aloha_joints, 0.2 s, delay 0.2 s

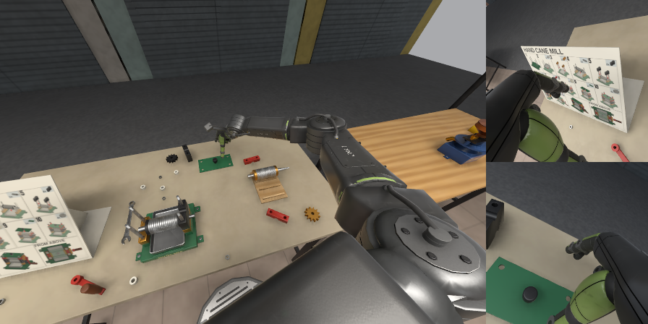R joints 77 38 -94 70 -122 42 -115, 664 -215 890, 6 25 -97, 98 -20 1, 96, tips 15 -12 123, 24 105 125, 6 105 125, -10 40 66, -22 39 60. L joints 113 71 -86 125 -107 104 -99, 415 334 1152, 0 1 -100, -83 -56 -1, 96, tips 15 10 123, 24 -103 125, 6 -104 125, -10 -40 66, -21 -40 59. Torso joints 450. Base. Head -28 47. Camera 94 -39 1419, 60 -32 -73, -47 -88 0
[1.978, 1.242, -1.504, 2.185, -1.867, 1.814, -1.728, 1.00, 0.015, 0.010, 0.123, 0.024, -0.103, 0.125, 0.006, -0.104, 0.125, -0.010, -0.040, 0.066, -0.021, -0.040, 0.059, 1.350, 0.655, -1.640, 1.223, -2.122, 0.726, -2.016, 1.00, 0.015, -0.012, 0.123, 0.024, 0.105, 0.125, 0.006, 0.105, 0.125, -0.010, 0.040, 0.066, -0.022, 0.039, 0.060, 0.450, 0.000, 0.000, 0.000, -0.488, 0.820]

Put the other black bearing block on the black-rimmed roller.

[1.984, 1.252, -1.500, 2.197, -1.861, 1.819, -1.726, 1.00, 0.015, 0.010, 0.123, 0.023, -0.104, 0.124, 0.006, -0.105, 0.125, -0.010, -0.040, 0.065, -0.021, -0.040, 0.059, 1.354, 0.665, -1.640, 1.245, -2.135, 0.733, -2.000, 1.00, 0.015, -0.011, 0.123, 0.024, 0.106, 0.125, 0.006, 0.105, 0.125, -0.010, 0.040, 0.066, -0.021, 0.039, 0.060, 0.450, 0.062, -0.028, 0.185, -0.488, 0.820]
